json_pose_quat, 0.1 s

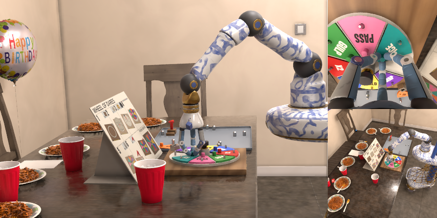R 508 306 820, 1 0 -100, 87 -49 1, 10, tips 0 -12 146, 11 6 146, -12 7 146. Base. Camera 304 2194 1292, 16 -97 -16, -99 -15 -5
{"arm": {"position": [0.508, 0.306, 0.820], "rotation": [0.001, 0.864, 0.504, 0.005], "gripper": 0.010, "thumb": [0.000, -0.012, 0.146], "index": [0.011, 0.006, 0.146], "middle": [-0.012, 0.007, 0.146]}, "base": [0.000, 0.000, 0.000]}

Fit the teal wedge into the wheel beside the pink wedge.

{"arm": {"gripper": 0.014, "thumb": [0.000, -0.015, 0.146], "index": [0.013, 0.008, 0.145], "middle": [-0.013, 0.008, 0.146]}}
